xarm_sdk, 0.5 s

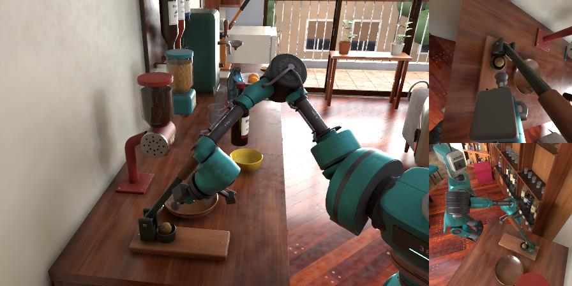R 350 -479 1056, 30 -61 -73, -30 -79 54, 40. Camera 715 172 1603, -54 -71 -45, -80 60 -1
arm.set_servo_cartesian([350.1, -478.8, 1055.5, 143.8, -24.6, -3.9])
arm.set_gripper_position(850)

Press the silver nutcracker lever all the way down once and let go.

arm.set_servo_cartesian([364.6, -489.1, 1112.2, 156.1, -16.5, -22.4])
